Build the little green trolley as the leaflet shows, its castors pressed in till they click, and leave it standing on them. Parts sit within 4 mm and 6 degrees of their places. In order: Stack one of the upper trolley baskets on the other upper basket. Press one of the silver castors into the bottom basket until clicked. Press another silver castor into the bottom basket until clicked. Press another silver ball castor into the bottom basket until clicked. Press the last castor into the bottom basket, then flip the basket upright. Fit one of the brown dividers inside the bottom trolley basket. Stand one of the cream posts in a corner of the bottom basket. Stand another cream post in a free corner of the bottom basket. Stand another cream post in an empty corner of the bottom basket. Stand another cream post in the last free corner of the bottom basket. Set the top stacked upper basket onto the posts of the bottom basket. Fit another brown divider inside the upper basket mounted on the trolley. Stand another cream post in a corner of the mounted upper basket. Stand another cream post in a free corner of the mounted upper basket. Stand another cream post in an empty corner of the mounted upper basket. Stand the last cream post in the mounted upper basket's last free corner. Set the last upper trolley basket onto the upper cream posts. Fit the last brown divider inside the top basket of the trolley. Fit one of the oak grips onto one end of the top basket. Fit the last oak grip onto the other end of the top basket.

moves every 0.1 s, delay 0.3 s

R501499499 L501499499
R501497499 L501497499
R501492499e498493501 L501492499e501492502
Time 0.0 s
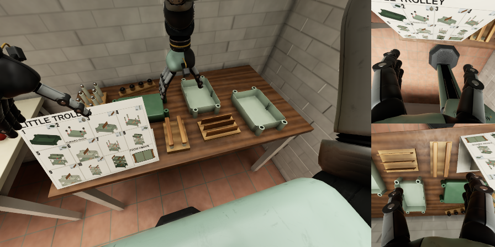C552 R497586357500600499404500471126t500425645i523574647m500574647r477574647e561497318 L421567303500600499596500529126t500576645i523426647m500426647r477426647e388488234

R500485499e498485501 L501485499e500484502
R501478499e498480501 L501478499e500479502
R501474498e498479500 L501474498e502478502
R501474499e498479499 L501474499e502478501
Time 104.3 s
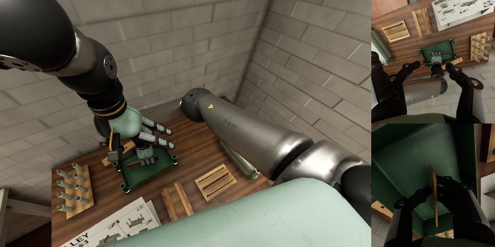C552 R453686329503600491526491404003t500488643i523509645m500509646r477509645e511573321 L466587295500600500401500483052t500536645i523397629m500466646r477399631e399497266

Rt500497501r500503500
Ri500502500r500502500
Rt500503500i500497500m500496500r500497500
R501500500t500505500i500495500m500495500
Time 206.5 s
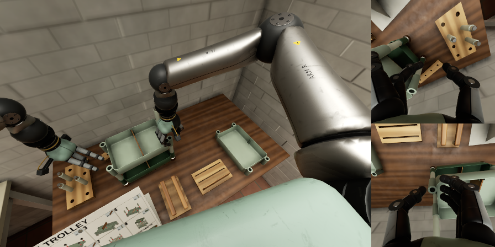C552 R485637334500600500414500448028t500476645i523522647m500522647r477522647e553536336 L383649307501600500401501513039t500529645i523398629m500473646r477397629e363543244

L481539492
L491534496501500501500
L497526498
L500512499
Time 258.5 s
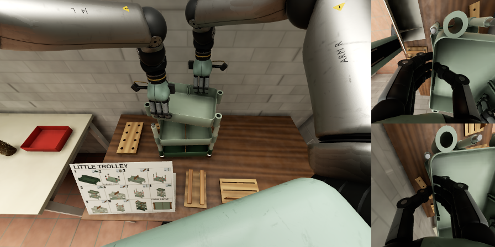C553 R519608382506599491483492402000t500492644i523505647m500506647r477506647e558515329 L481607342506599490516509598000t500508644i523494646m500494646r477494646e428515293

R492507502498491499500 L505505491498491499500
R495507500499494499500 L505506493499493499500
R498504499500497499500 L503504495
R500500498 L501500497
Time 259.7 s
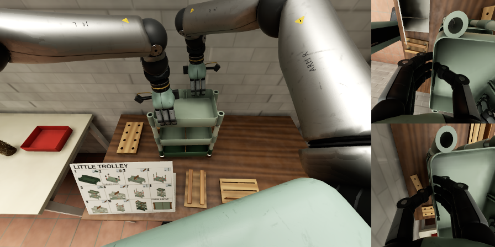C553 R516614384510599488502487401000t500492644i523505646m500505647r477506647e548520330 L485612338510599488498512599000t500508644i523494646m500494646r477494646e426520294

hold
hold
L499498498
R500498498
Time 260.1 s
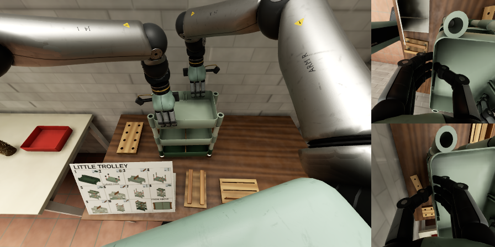C553 R516617384510599488502488401000t500492644i523505646m500506647r477506647e548521330 L485614337510599488498512599000t500508644i523495646m500494646r477495646e426522295

hold
R500501498 L499501498
R500504498 L499504498
R500504498 L499505498
R500503499 L499503498
R500502498 L498503497
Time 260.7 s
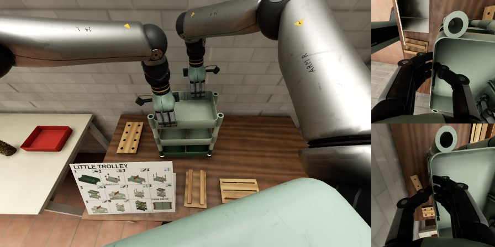C553 R516618384510599488502488401000t500492644i523505646m500505647r477506647e549521331 L485615338510599488498512599000t500508644i523495646m500494646r477495646e426523295

R500504498 L498504498
L499504498
hold
hold
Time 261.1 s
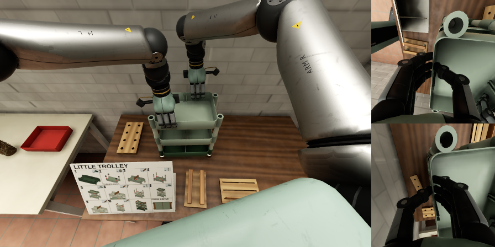C552 R516619385510599489502489401000t500492644i523505646m500505646r477506647e548522332 L485616338511599488498512599000t500508644i523495646m500494646r477495646e425523296

R500504498t500518491i500485492m500485492r500485492 L499505498t500481490i500514493m500511495r500515492
Rt500499500i500499500m500499500r500499500 L499504498t500501500i500501500m500501500r500501500
R500503498i500501500m500501500r500501500 Li500499500m500499500r500499500
hold
Rt500500499i500501500m500501500r500501500 L499502498t500499500i500499500m500499500r500499500
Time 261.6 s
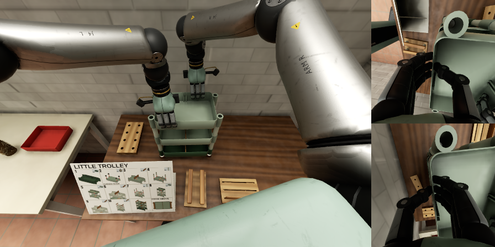C552 R516619385510599489502489401000t500490644i523506647m500506647r477507647e548522332 L485616338510599488498512599000t500510644i523494646m500494646r477494647e426523296

Lt500500499m500499500r500499500
Rt500496500i500505499m500505499r500504499 Lt500504500i500495500m500495500r500495500
R500497497t500490500i500511499m500511499r500511499 L499497498t500510500i500490500m500491500r500490500
R500490498t500485501i500513500m500513500r500513500 L499489498t500515500i500488500m500488500r500488500
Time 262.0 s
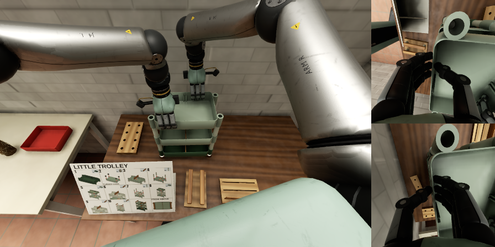C553 R516620384510599489502488401001t500489644i523508647m500508647r477508647e548522331 L485617337510599488498512599002t500511645i523492646m500492646r477492647e425524296

R499480498i500511500m500511500r500511500 L500479499t500512500i500489500m500489500r500489500
R499471498t500493500 L500471498t500506500e506481494
R500464498t500498500i500503500m500503500 L500467498e509473491
R501463497 L500471498e508477491
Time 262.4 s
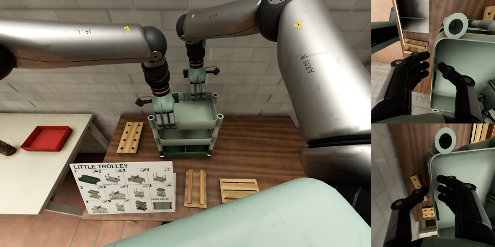C553 R516616384510599489502488401025t500477645i523520646m500520646r477520647e549520330 L485613337510599488498512599024t500523645i523481646m500481646r477481647e425521295

R501466497e485485492 L500479498
R500473498e484488493 L500489499
R499481499
R499491499
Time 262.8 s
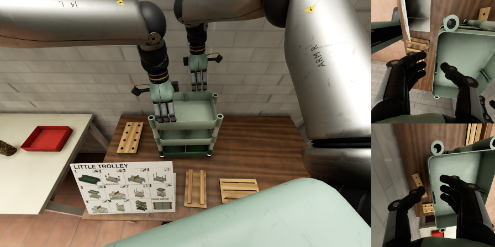C552 R516599384510599489502489401030t500475645i523522646m500523646r477523646e546512327 L485600338510599488498512599030t500525645i523478646m500478646r477477647e427512291

R500496498
hold
hold
L499499498
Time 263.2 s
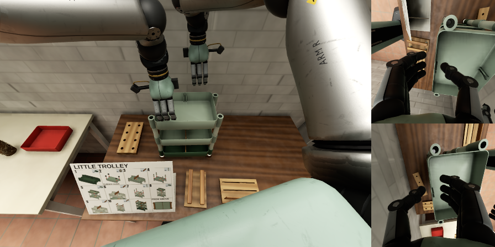C553 R516595384510599489502488401030t500475645i523522646m500523646r477523646e545509325 L485601338510599488498512599030t500525645i523478646m500478646r477477647e428511291

hold
R500500498
hold
hold
L500499498
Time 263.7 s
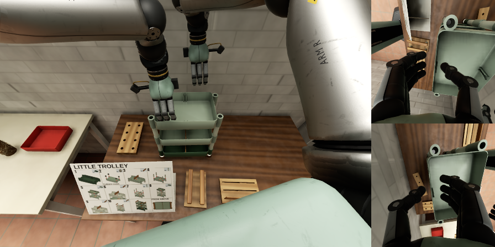C552 R516595384510599489502488401030t500475645i523522646m500523646r477523646e545509325 L485601338510599488498512599030t500525645i523478646m500478646r477477647e427511291

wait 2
B499500495
R500499498 B495501482
B490502465
R503498496500500500500 B487503450
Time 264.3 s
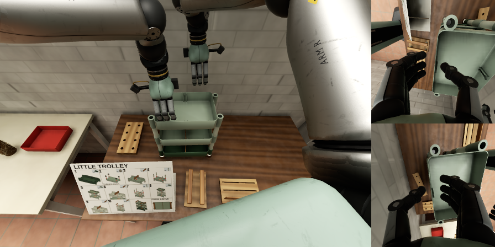C552 R516595384510599489502488401030t500475645i523522646m500523646r477523646e546509325 L485600338510599488498512599030t500525645i523478646m500478646r477477647e428511291

B485503441
B484503442
B486503450
B490502462
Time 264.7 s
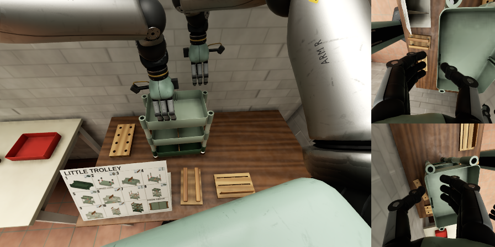C553 R516595384510599488502488401030t500475645i523522646m500523646r477523646e549509322 L486600337511599488498512599030t500525645i523478646m500478646r477477647e430511291

B495501480
hold
hold
hold
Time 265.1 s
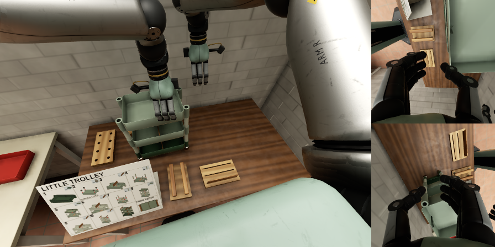C552 R516595384510599489502488401030t500475645i523522646m500523646r477523646e544510325 L485600338510599488498512599030t500525645i523478646m500478646r477477647e427511292

hold
hold
hold
hold
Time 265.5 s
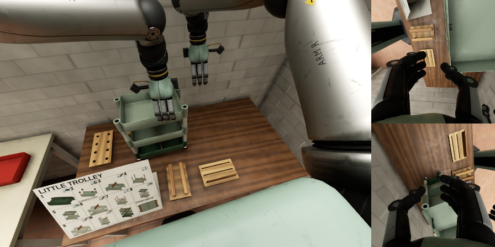C553 R516595384510599488502488401030t500475645i523522646m500523646r477523646e545509324 L485601338510599488498512599030t500525645i523478646m500478646r477477647e428511290

hold
hold
R500501497
R504507491t500503500i500497500m500497500r500497500
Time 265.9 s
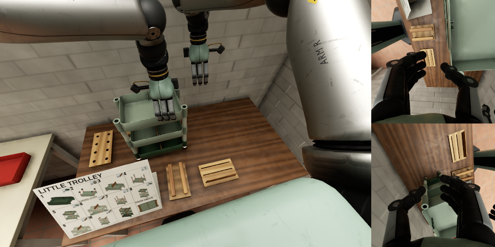C552 R516595384510599488502488401030t500475645i523522646m500523646r477523646e545509325 L485600338510599488498512599030t500525645i523478646m500477646r477477647e427511291

R509515484500499501500t500504500i500496500m500496500r500495500
R513524478500498501500t500504500m500496500r500496500
R516530473501497501500t500504499i500499500m500498500r500498500
R517534470501497501500t500514495i500493498m500493498r500493498
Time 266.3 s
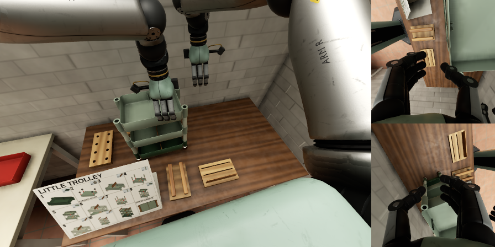C552 R518599381510599488503488401026t500477645i523520646m500521646r477520646e551509325 L485600338510599488498512599030t500525645i523478646m500477646r477477647e428511291

R517534470500497502500t500501500i500499500m500499500r500499500
R517535469500497502500t500506498i500497499m500496499r500496499
R516535469500498501500t500495502i500502501m500502501r500503501e533522503
R517535469500498501500t500496502m500502501e531528504
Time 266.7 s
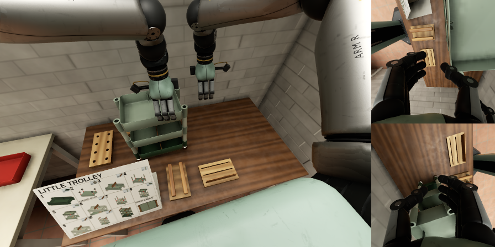C552 R525614369509599489507489401013t500485642i523516645m500516645r477515646e569513327 L485600338510599488498512599030t500525645i523478646m500477646r477477647e427511291

R518535470500497501500e531530502
R517535470500497502500e527527500
R516535470500498502500e525528499
R517536470500498501500e525531498
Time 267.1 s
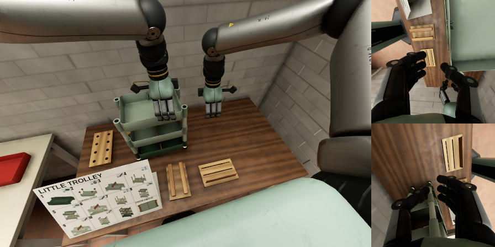C552 R533628358508599490510489401017t500482644i523517646m500517646r477517646e584524328 L485600338510599488498512599030t500525645i523478646m500477646r477477647e427511291

R517535470500497501500e523529496
R517535469500497501500e523531494
R517535470500497501500e525535492
R517535471500498501500e524535490
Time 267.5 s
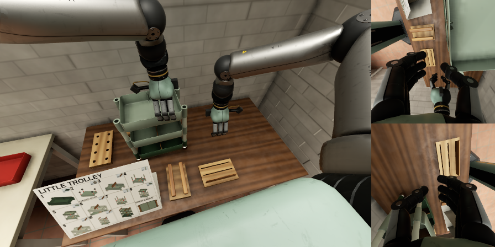C552 R540645345506599490514489402019t500481645i523517646m500517647r477518646e595536326 L485601338510599488498512599030t500525645i523478646m500478646r477477647e427511291

R517535470500498501500e521531488 Le503502501
R517536469500497502500e520529486
R517535471501497502500
R517534471501498501500
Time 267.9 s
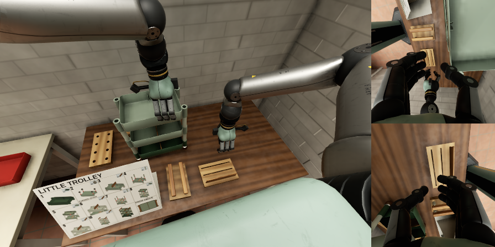C552 R549662330505599490519489402019t500481645i523517646m500518647r477518646e606550322 L485600338510599488498512599030t500525645i523478646m500477646r477477647e427511291

R515530474500498501500e513523486
R512525478500498501500
R509519483
R505510491
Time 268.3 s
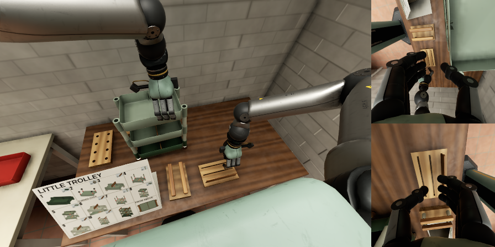C552 R556676320503599491523490403019t500481645i523517646m500518647r477518646e613561316 L485600338510599488498512599030t500525645i523478646m500477646r477477647e427511291

R501502497
hold
hold
hold
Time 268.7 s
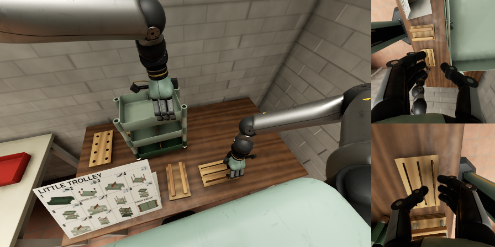C552 R560683314503600491524490404019t500481645i523517646m500518647r477518646e615564314 L485600338510599488498512599030t500525645i523478646m500477646r477477647e427511291

hold
hold
R499499500
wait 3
R500506497500499500500t500501500m500499500
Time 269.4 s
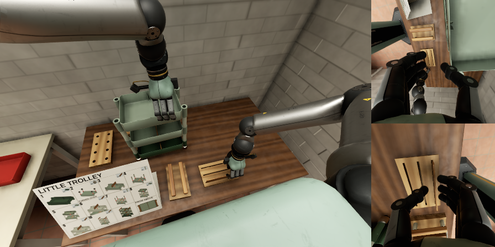C552 R560683314503600490524490404019t500481645i523517646m500518647r477518646e615564314 L485600338510599488498512599030t500525645i523478646m500477646r477477647e427511291

R500514495t500506498i500498499m500497499r500497499
R501521494t500501500i500500501m500499500r500499500
R501523495501500500500t500506498i500497499m500497499r500496499
R500519496t500498501i500500501m500501501r500500501
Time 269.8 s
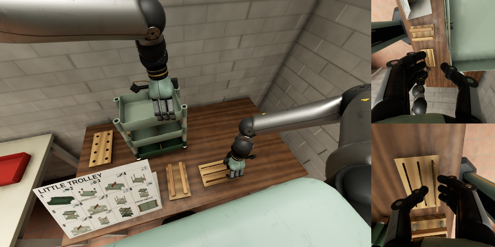C552 R560686314503599490525490404017t500482644i523517646m500517646r477518646e614566314 L485600338510599488498512599030t500525645i523478646m500477646r477477647e427511291

R500514497t500498501
R500507498
hold
hold
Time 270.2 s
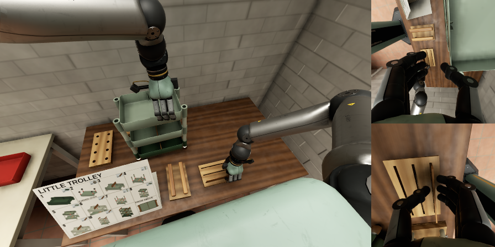C552 R560695312503600491525491404015t500483644i523517647m500516647r477516647e612571315 L485600338510599488498512599030t500525645i523478646m500478646r477477647e427511291

R499500499t500501500i500497499m500497499r500497499
Rt500505500i500494499m500494499r500494499
Ri500494500m500494500r500494500
Rt500505500m500495500
Rt500505500i500495500m500495500r500495500
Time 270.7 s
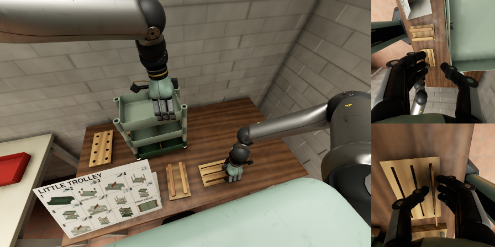C552 R560696312503600491525491404011t500484645i523513646m500513646r477513646e611571315 L485600338510599488498512599030t500525645i523478646m500477646r477477647e427511291

Rt500505500i500495500m500495500r500495500
Rt500505500i500495500m500495500r500495500
Rt500502499i500499499m500499499r500499499
Rt500506497i500497498m500497498r500497498
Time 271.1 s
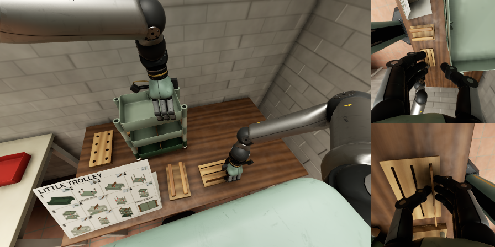C552 R560696312503600491525491404001t500489645i523508647m500508647r477508647e611571315 L485600338510599488498512599030t500525645i523478646m500477646r477477647e427511291

Rt500511494i500495497m500495497r500495497
Rt500512494i500494497m500494497r500494497
Rm500494498
Ri500494498r500494498
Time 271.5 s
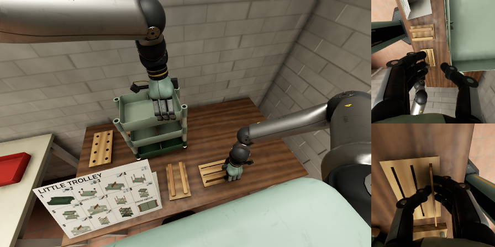C552 R560696312503600491525491404000t500490644i523508646m500508646r477508646e611571315 L485600338510599488498512599030t500525645i523478646m500477646r477477647e427511291

R500497499e504502496 L498499497500499500500
R499487499e507499494 L493500491501495501500
R498475500500502500500 L487501484502491502500
R493463503500508500500 L480503476502486503500
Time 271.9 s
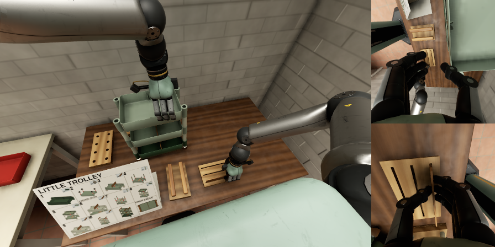C552 R560696312503600491525491404000t500491644i523508646m500508646r477508646e612572314 L485600338510599488497512599030t500525645i523478646m500477646r477477647e427511291

R488455504500514500500 L475503470502482503500
R486452506500517500500 L472504467503480504500e468495484
R486451507500519500500 L471504466503479505500e473489481
R486450506500519500500e499478504 L473503467502480505500e475493483
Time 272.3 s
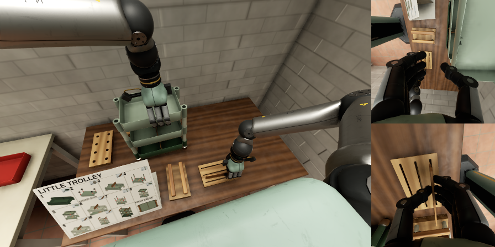C552 R557681314501600491514491401000t500490644i523507646m500507646r477508646e616566312 L477602328508599493477509597030t500525645i523478646m500477646r477477647e414512287

R486451506499519500500e497477506 L476503470502481504500e477499486
R485451507499519500500e495479506 L480503476502485503500
R485452506499518499500e496480505 L485502483501490502500e493501494
R485452506500518500500e493472505 L492501490500494501500
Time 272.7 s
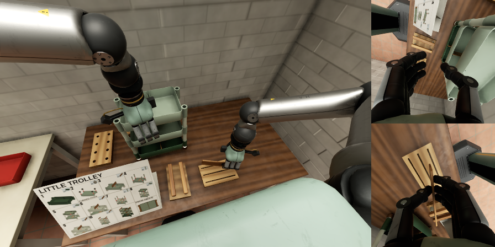C552 R551659317498600491485491402000t500490644i523507646m500507646r477508646e617557313 L465604315502600499448502586030t500525645i523477646m500477646r477477647e402509279

R486452506500519500500e491464505
R485451506500519500500e490463504 L500499498
R485451506499519500500e490461501
R485451506499519500500e490458498
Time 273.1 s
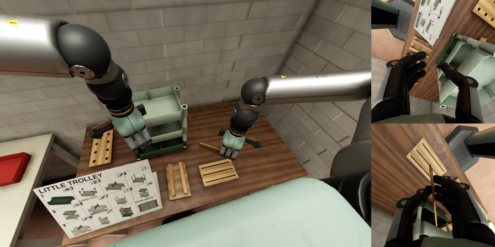C552 R544636321496600492455491411000t500490644i523507646m500507646r477508646e615545314 L462605311500600500440500580030t500525645i523477646m500477646r477477647e399509277

R485451506500519500500e490462496
R485450506500519500500e489463494
R485450506500519500500e489465493
R485451507500519500500e487465492
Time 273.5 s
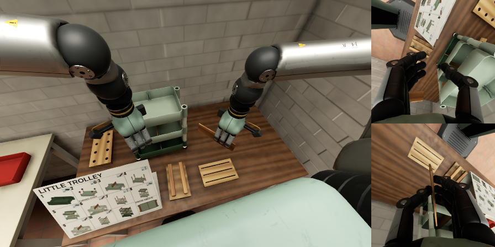C552 R537614324493600494431491428000t500490644i523507646m500507646r477508646e612527313 L462604311500600500440500580030t500525645i523477646m500477646r477477647e399509277

R483454509500518500500e484463491
R473468513499514500500m500493497e472466499
R462483516499511500500e461476512
R455494518500507500500e456486520
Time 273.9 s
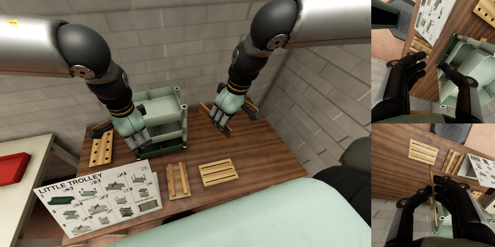C552 R529593329492600496414491449000t500490644i523507646m500507646r477508646e607511309 L462604311500600500440500580030t500525645i523477646m500477646r477477647e399509277

R451500519500505500500e453492522
R451503518500504500500e451496520
R452504517501504501500e452499517
R452503517501504501500e453503516
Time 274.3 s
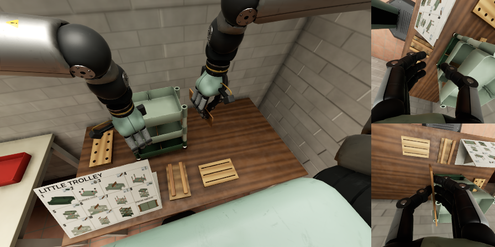C552 R513591336492600495410491458000t500490644i523507646m500507646r477507646e588503315 L462605311500600500440500580030t500525645i523477646m500477646r477477647e399509277

R453503517501503501500e452508516
R453504517501503501500e451509513
R453505517500504501500e450508508
R454505517500504500500
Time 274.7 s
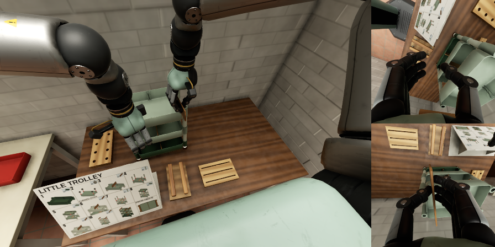C552 R491593344492600496407491463000t500490644i523507646m500507646r477507646e567504322 L462604311500600500440500580030t500525645i523477646m500477646r477477647e399509277

R457504515501503500500
R464502512501502501500
R475502509501502501500
R489501504
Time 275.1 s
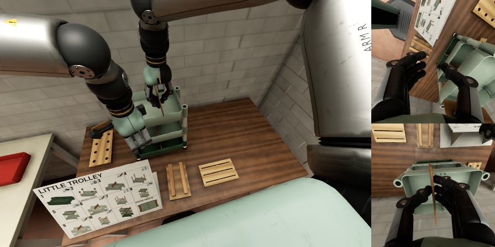C552 R471595352492600496405491469000t500490644i523507646m500507646r477507646e545507324 L462604310500600500440500580030t500525645i523477646m500477646r477477647e399509277

R498499500
hold
R502499499
hold
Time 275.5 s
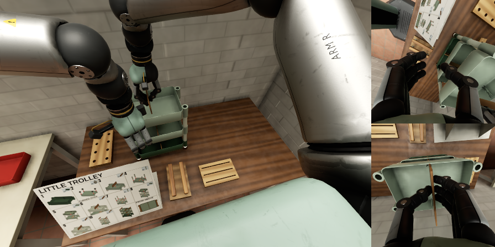C552 R464596354491600497405491470000t500490644i523507646m500507646r477507646e538509323 L462604310500600500440500580030t500525645i523477646m500477646r477477647e399509277

hold
L501499499
R502500499 L502499499
hold
hold
